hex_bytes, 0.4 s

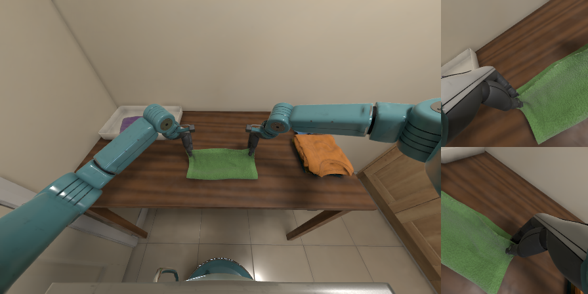R 125 479 397, -20 94 -28, 0 28 96, 0, tips 14 38 126, 20 51 126, 3 53 127. L -125 480 397, 21 94 -28, 1 -28 -96, 0, tips 13 -37 126, 17 -51 125, 3 -50 125. Base. Head 0 49. Camera 1352, 0 75 66, 100 0 0

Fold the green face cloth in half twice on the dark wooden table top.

7D98EC8C2A8280A881FFF8008008008008008008008008007D57198B856D7FE780FFF800800800800800800800800800800800800800800
